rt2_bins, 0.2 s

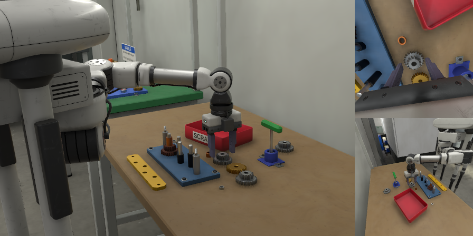R 715 45 858, 0 0 -100, 97 -25 0, 59. Base. Camera -105 -815 1340, 58 76 -30, 79 -62 -5

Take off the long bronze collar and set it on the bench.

0 124 134 152 128 128 128 119 128 128 128
